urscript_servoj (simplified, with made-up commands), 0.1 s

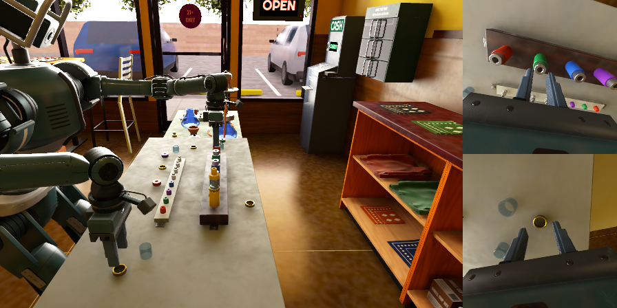R joints 115 79 -126 120 -92 77 -140, 362 -357 58, 0 0 -100, 0 -100 0, 45. L joints 84 20 -73 68 79 -102 46, 566 118 136, 0 0 -100, 1 -100 0, 24. Torso joints 376. Base. Camera 591 -853 506, 3 92 -40, 100 -3 2
right: servoj([2.0029, 1.3704, -2.2028, 2.0922, -1.6025, 1.3494, -2.4430])
right: rq_move(151)
left: servoj([1.4698, 0.3430, -1.2721, 1.1782, 1.3794, -1.7803, 0.8064])
left: rq_move(200)
set_torso([0.376])
set_base([0.000, 0.000, 0.0000])

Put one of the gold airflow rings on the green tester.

right: servoj([2.0038, 1.3701, -2.2026, 2.0935, -1.6023, 1.3503, -2.4414])
left: servoj([1.4529, 0.3742, -1.2679, 1.2435, 1.3812, -1.7823, 0.8380])
left: rq_move(151)
set_base([0.000, 0.000, 0.0001])
